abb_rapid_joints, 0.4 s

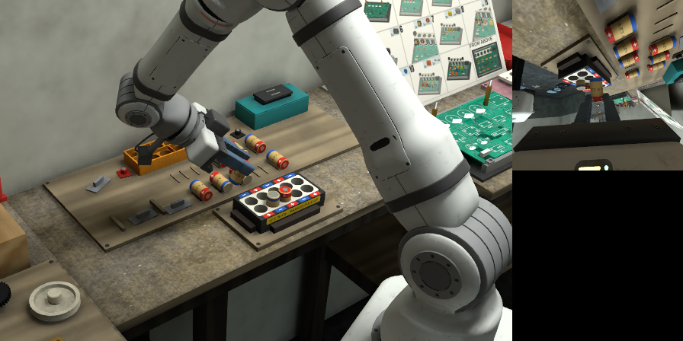R joints 5 37 107 -41 74 -22, 471 -180 98, -48 -59 -65, 71 -70 11, 21. Torso joints 463. Camera -92 792 848, 40 -72 -56, -86 -51 5
MoveAbsJ [5.4,37.3,106.6,-41.0,74.2,-22.5], vmax, fine, tool0;
g_MoveTo 21.2;
Set_torso [463.1];

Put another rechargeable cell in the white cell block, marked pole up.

MoveAbsJ [-3.5,40.5,117.5,-56.9,81.5,-17.8], vmax, fine, tool0;
g_MoveTo 11.2;
